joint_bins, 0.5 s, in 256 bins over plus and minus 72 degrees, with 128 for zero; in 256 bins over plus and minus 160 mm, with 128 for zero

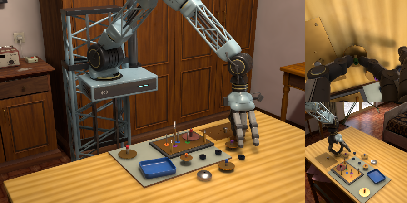R joints -18 40 10 95 -13 43 51, 723 299 40, 7 -1 -100, 96 -28 7, 10, tips 0 -18 175, 30 100 175, 0 15 178, -30 98 176. Torso joints 469. Camera 1799 -636 699, -83 43 -35, 46 89 -1

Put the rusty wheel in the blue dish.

131 121 129 130 130 133 124 35 128 125 128 128 146 116 128 132 128 128 148 114 128
